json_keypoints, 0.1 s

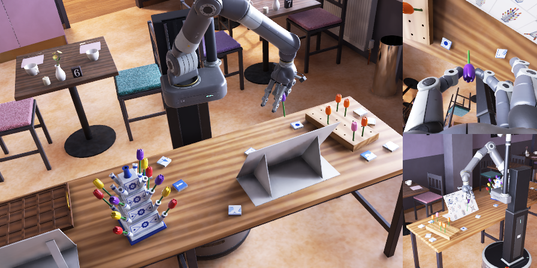R 206 422 269, -14 -3 -99, 53 -84 -5, 22, tips 0 -26 176, 30 95 176, 0 20 178, -30 98 175. Base. Camera 1730 -144 1296, -79 9 -60, 19 98 -10
{"arm": {"points": [223.5, 425.3, 387.7, 195.0, 439.7, 270.1, 217.6, 404.0, 267.9], "thumb": [0.0, -25.7, 175.7], "index": [30.3, 95.1, 176.3], "middle": [0.0, 19.9, 177.8], "ring": [-30.3, 98.4, 175.2]}, "base": [0.0, 0.0, 0.000]}

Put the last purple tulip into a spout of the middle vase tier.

{"arm": {"points": [244.3, 375.7, 403.7, 220.8, 385.6, 285.6, 235.7, 362.1, 284.0], "thumb": [0.0, -16.2, 172.6], "index": [30.3, 94.7, 176.5], "middle": [0.0, 5.8, 172.5], "ring": [-30.3, 98.0, 175.4]}}
